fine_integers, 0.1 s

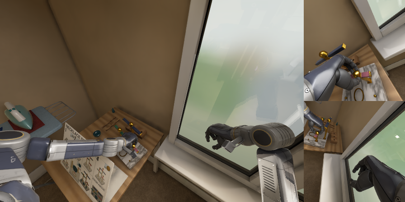R 423 -241 1063, 0 0 -100, 91 42 0, 11, tips 15 29 124, 15 65 125, 6 43 74, -10 40 66, -22 39 60. L 490 152 875, 11 0 -99, -93 36 -10, 17, tips 17 -30 124, 24 -63 125, 6 -60 125, -10 -43 56, -22 -42 51. Base. Head 4 39. Camera 119 6 1544, 77 6 -63, 7 -100 0
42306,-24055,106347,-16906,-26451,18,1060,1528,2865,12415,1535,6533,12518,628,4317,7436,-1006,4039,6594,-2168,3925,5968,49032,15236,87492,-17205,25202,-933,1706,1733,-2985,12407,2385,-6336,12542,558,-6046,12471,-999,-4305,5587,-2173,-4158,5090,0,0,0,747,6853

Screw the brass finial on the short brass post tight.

42274,-23953,106367,-16907,-26453,21,1061,1543,2876,12418,1562,6459,12509,609,4342,7385,-1009,4038,6598,-2099,3925,5906,49016,15259,87629,-15686,26276,-1135,75,933,-4485,11907,2244,-5400,12255,591,-5411,12215,-1014,-4333,5571,-2122,-4116,5129,-1,-1,-3,748,6853
